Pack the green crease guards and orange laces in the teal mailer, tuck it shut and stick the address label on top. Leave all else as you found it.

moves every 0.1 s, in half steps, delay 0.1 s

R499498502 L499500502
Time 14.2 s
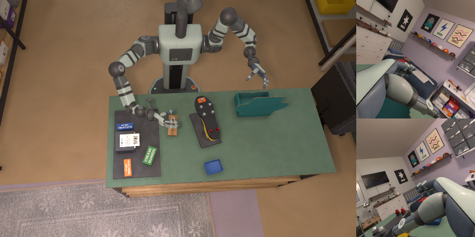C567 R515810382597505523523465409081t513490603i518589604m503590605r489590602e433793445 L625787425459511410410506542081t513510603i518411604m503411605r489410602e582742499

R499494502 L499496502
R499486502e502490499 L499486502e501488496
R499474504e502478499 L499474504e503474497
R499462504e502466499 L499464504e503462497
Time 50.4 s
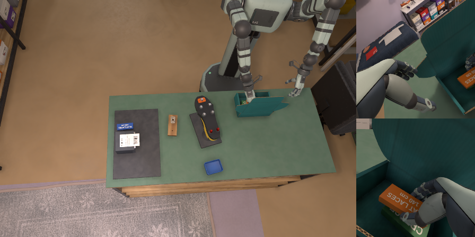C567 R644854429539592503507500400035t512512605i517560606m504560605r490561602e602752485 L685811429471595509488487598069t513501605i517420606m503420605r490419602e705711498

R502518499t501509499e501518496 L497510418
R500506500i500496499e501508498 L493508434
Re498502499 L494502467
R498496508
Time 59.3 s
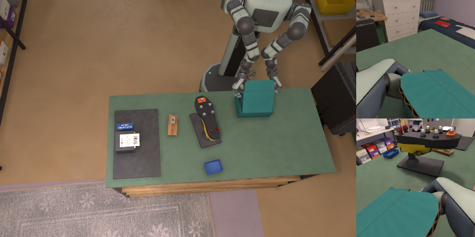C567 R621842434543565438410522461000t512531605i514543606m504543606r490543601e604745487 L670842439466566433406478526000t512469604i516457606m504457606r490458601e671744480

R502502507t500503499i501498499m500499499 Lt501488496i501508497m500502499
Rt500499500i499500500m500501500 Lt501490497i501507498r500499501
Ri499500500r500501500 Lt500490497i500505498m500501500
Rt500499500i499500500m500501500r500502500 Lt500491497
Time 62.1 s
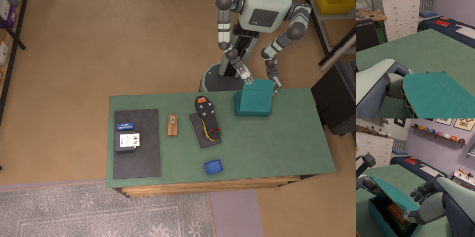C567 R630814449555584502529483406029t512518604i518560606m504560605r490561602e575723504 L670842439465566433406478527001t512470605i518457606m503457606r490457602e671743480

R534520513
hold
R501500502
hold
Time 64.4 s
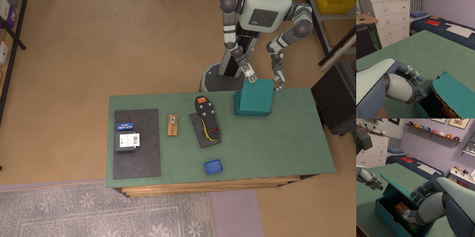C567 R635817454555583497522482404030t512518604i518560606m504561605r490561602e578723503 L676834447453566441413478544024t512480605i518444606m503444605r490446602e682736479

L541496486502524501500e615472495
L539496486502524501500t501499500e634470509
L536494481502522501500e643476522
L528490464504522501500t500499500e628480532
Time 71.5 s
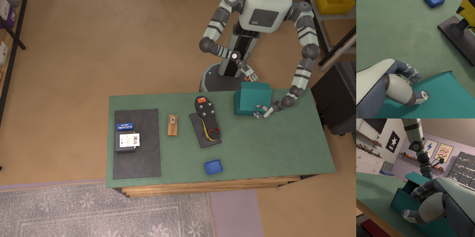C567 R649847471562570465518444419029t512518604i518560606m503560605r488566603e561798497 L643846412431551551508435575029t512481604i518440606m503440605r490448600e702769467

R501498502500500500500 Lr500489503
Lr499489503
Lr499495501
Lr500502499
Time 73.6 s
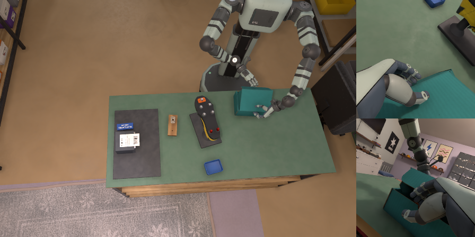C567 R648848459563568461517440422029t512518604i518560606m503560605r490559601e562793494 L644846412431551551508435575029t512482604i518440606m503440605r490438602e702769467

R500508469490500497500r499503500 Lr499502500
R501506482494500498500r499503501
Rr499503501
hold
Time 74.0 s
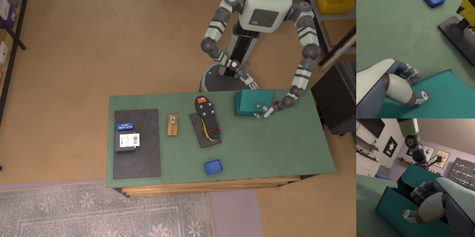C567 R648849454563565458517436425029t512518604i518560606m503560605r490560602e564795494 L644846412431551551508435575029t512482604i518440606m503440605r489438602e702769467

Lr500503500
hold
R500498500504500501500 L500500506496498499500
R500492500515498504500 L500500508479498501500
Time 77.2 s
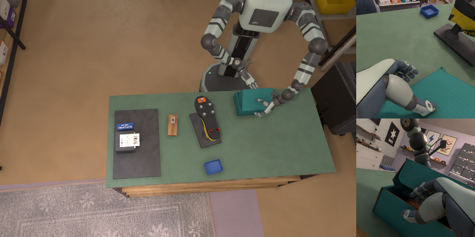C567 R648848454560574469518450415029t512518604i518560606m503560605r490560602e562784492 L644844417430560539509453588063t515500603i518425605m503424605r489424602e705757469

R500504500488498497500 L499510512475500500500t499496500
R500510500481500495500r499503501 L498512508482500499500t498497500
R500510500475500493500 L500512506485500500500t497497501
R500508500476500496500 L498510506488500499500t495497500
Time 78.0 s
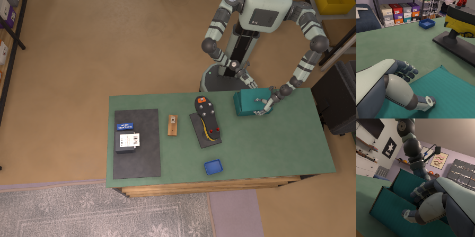C567 R648850454563564456516434426029t512518604i518560606m503560605r489560602e565796494 L644846418430566529509468594059t517496604i518425605m503424605r489424602e705755469

Lt491496500
L501506504492500498500t491496500
R501496504 L500508506480500497500t490496500
R495488519504492501500r500505500 L500508508470500496500
R483470541514480504500e456438501 L499510510468500496500t491499500
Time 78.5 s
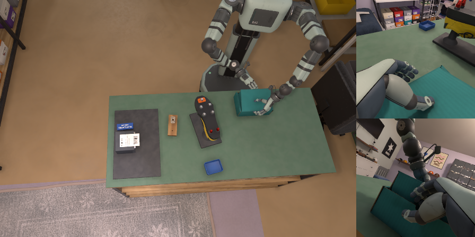C567 R648850455563564457516435426029t512518604i518560606m503560605r490560602e564795494 L643846418431568523509476597057t514494604i518425605m503424605r489424602e705754469

R479450540525476507500 L502510509470500496500
R491438512536484512500r500498500 L500506508470500496500t493501500
R505448481541492515500r500496500 L502506507472500497500t495501500
R509476457539498517500 L503508505476500498500t496501500
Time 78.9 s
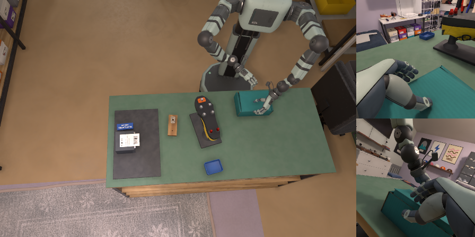C567 R645839460564574479529452418029t512518604i518560606m503560605r490564603e558768493 L643848419432573508508497600057t509493605i518425605m503424605r489424602e704755469

R507508450534502513500 L505508503480500497500t497502499
R504532462528502512500 L503506503486500498500t497503499
R501546480523500508500 Lt497503499
R500544492513500506500
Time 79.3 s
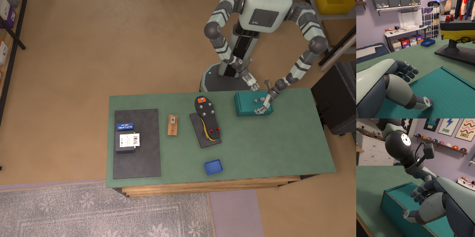C567 R646843452557582498533475409029t512518604i518560606m503560605r490561603e566760490 L643848419433574499508508599058t511495604i518425605m503424605r489424602e704756469

R500532500 Lt497503500
R501516502
R501504504500500500500
Lt498503499
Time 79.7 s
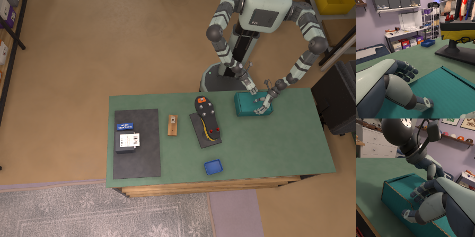C567 R646848451556583500533479408029t512518604i518560606m503560605r490560602e567762489 L644849419433574499508509599059t511496605i518425605m503424605r489424602e704756469

hold
R499488504 L499498502t501500500i500504500m500503500r500503500
R492454508 L500490500t501495500i500507500m500507500r500507500
R473432518503498503500 L501480498t501491500i500510500m500510500r500510500
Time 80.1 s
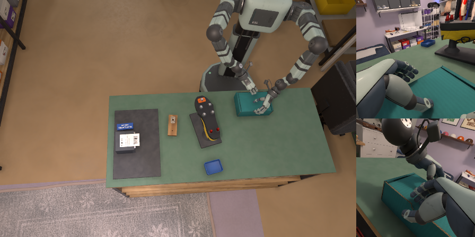C567 R646846451556583501533479408029t512518604i518560606m503560605r490561602e566759490 L644849419433574499508508599058t511496604i518426605m503426605r489425602e704756469

R436446539508494510500 L501474498t501489500i500505500m500511500r500510500
R407468554512492516500 L500472500t501496500i500505500m500505500r500505500
R393484559514492518500 L500472500t500497500i500504500m500504500r500504500
R391492560513490520500 L504472501t500501500i500501500m500501500
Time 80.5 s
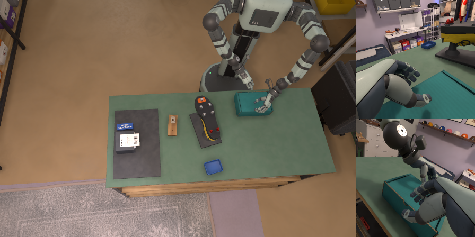C567 R631837460548587508538488408029t512518604i518560606m503560605r490561602e555744501 L644843419433574499508509599040t513487604i518434605m503436605r489435602e705751470

R391494560514490518500e445460568 L509474506t500496500i499502500m500502500
R393492559514490518500e450464572 L513474512t500499500i500501500m500501500
R393492559513492520500 L516478519502502499500i499500500
R393494561513492520500 L518482525t500494499i500504499m500502499
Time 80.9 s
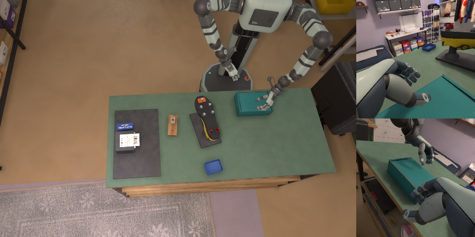C567 R607835473536591520544502410029t512518604i518560606m503560605r490561602e545735517 L645838420433574499508509599036t513485604i518437605m503438605r489437602e707746472

R393494561514490518500 L519488528t500499500i500501500m500499500
R393494559514490518500 L521492528502502501500t500496500i500502500m500501500
R393494559513490520500 L519494530t500501501i500499501m500499501
R391494558513490520500 L521494530502502501500t500501500
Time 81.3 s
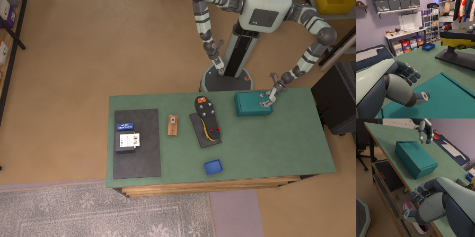C567 R584834486522592531549517414029t512518604i518560606m503560605r490561602e541728531 L649836426433574501510507599032t513482604i517438605m503438605r489437602e711743473

R391494558515492521500 L521494530
R391494558515492521500 L519494530502502501500
R393494559513490520500 L521494530
R393494559513490520500 L521494530502502501500
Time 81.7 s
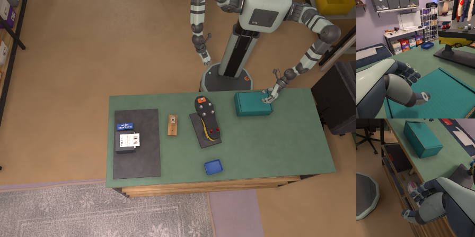C567 R561833499507591542551533420029t512518604i518560606m503560605r490561602e543722538 L653835432433574503511506599034t512484604i517438606m503438606r489437602e715740475

R395494561513492520500e523478490 L519492530502502499500
R393494561513492520500e524484481 L519492528
R393494559514490518500 L519494528502502501500
R395496559514490518500 L518496525504502501500
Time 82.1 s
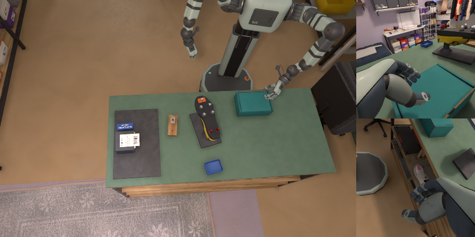C567 R537832513492586550550547427029t512518604i518560606m503560605r490561602e547719537 L657833438434575505512504599034t512484604i517438606m503438606r489437602e719738477

R395496559513492520500 L518494525
R393494561513492520500 L516494525
R393494561513490520500 L516494525502500501500
R395496561514490518500 L515496523502502501500
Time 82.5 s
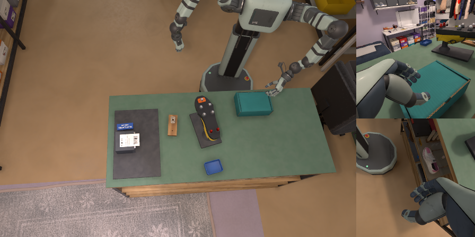C567 R514831526478579558547561436029t512518604i518560606m503560605r490561602e546721534 L661832443433574506512503599034t512484604i517438606m503438606r489437602e722736479

R395496559514492518500 L515496523
R395496559513492520500 L515496521
R395494561511490520500e472534497 L513496520502500501500
R397494562512490518500e468540502 L513496520
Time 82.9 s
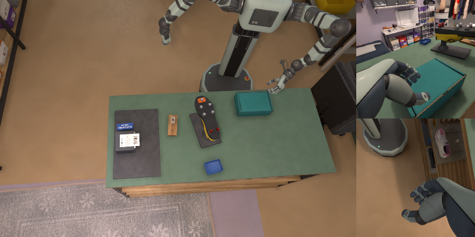C567 R491830539464568563542573446029t512518604i518560606m503560605r490561602e541727531 L664831447433574507513502599034t512484604i517438606m503438606r489437602e726735481

R397496560514492518500e467546500 L514496518
R402496557512492518500 L512496516502502501500
R412496549510492517500 L510496515
R427496543509494515500 L510498515
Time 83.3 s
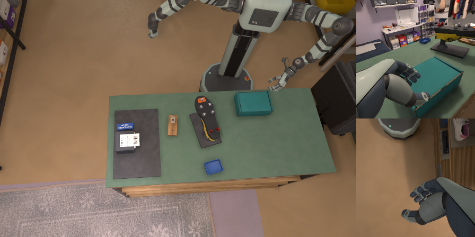C567 R468829552452557566536582455029t512518604i518560606m503560605r490561602e534737533 L666831450433574509514501599034t512484604i517438606m503438606r489437602e728734482

R441496536507496512500 L511498513
R460496527506496510500 L510496511
R482496514
hold
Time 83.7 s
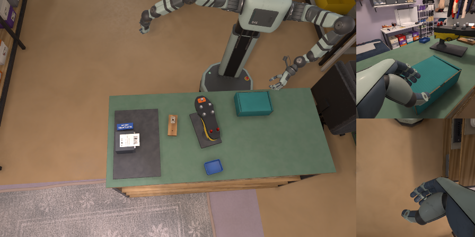C567 R457828558446550568531587461029t512518604i518560606m503560605r490561602e531742534 L667830452433574509514500599034t512484604i517438606m503438606r489437602e730734483

hold
hold
hold
R504498501 L503500503
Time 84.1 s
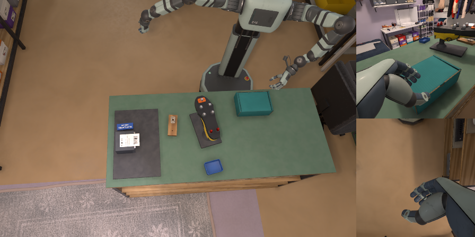C567 R457828558446550568531587461029t512518604i518560606m503560605r490561602e531742534 L667830452433574509514500599034t512484604i517438606m503438606r489437602e730734483

R504498499 L504502501
R504498499
hold
hold
hold
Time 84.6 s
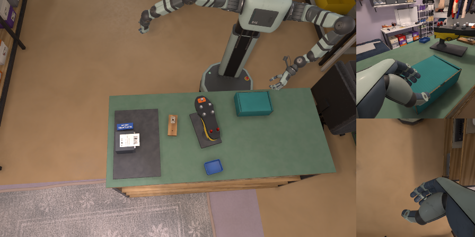C567 R457828558446550568531587461029t512518604i518560606m503560605r490561602e532742534 L668830452433574509514500599034t512484604i517438606m503438606r489437602e730735483

Ri500501500
Rt500494501i499507501m500495497r500496498
Rt500484501i497518501m501484483r501484489
Rt500476500i496524499m502478468r502474473
Rt501477498i496521497m502483463r502478460
Rm501493475r501490469
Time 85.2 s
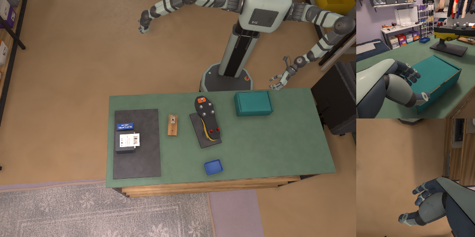C567 R457828558446550568531587461048t512500606i515581606m504540582r491539584e532742534 L668830452433574509514500599034t512484604i517438606m503438606r489437602e730735483

Rm500498490r500499481
Rt500497499m500500496r500500492
hold
Rr500500498 B500499502
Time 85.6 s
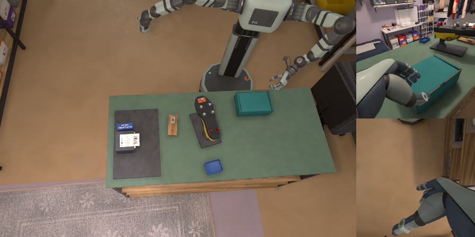C567 R457828558446550568531587461060t513490603i513589604m505536564r491534557e532742534 L668830452433574509514500599034t512484604i517438606m503438606r489437602e730735483

B500495508
B501489517
B501482527
B502476537
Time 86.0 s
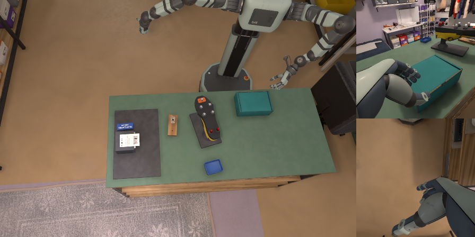C567 R455828552443550566532587462061t513490603i513589604m505536563r491534556e529742528 L669830453433574507511500599034t512484604i517438606m503438606r489437602e729735487

B502470546
B503465554
B503461561
B504458567
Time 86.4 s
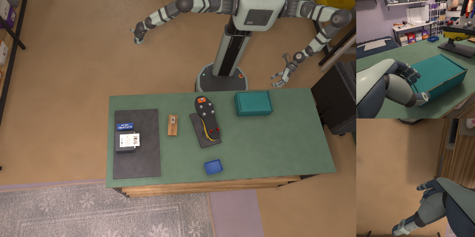C567 R445828524435550557538587467061t513490603i513589604m505536563r491534556e522742510 L671830457433574497496500600034t512484604i517438606m503438606r489437602e726735501

B505454572
B506451576
B506449580
B506449582
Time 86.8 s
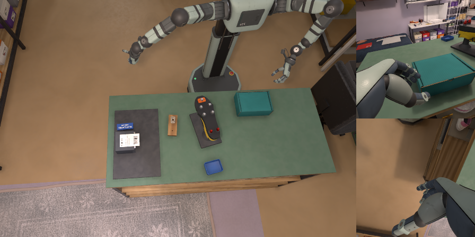C567 R439828480424550541544587476061t513490603i513589604m505536563r491534556e517742482 L674830464435574483475500597034t512484604i517438606m503438606r489437602e718735519

B506448582
B506448581
B506450579
B505452577
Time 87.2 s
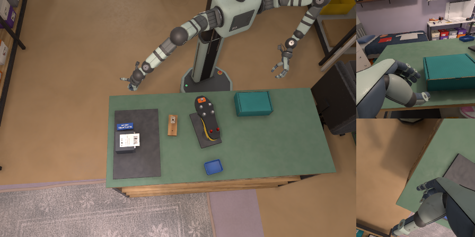C567 R444828431416550522548587487061t513490603i513589604m505536563r491534556e519742452 L676830472441574467452500588034t512484604i517438606m503438606r489437602e706735536

B505454572
B504457567
B504462560
B503467553
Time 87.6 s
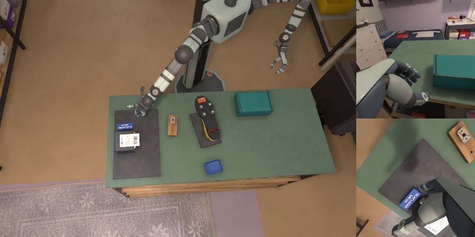C567 R458828390413550504550587498061t513490603i513589604m505536563r491534556e526742428 L676830479449574456435500576034t512484604i517438606m503438606r489437602e692735548

B502472545
B501477537
B501483527
B501489517
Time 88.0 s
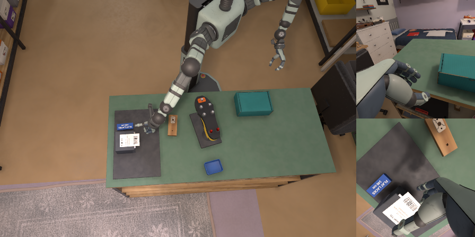C567 R470828368414550492550587504061t513490603i513589604m505536563r491534556e533742415 L675830484455574450425500567034t512484604i517438606m503438606r489437602e683735554

B500495507
hold
hold
hold
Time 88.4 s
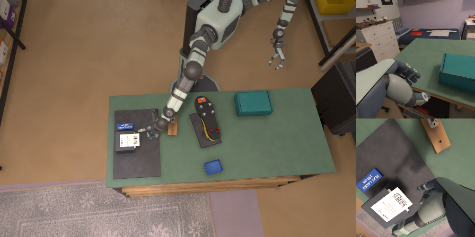C567 R472828364414550491550587505061t513490603i513589604m505536563r491534556e533742414 L675830485456574449424500565034t512484604i517438606m503438606r489437602e682735554

hold
hold
R515526500t500508501i500497501
R529550499500502500500t500511501i500494501
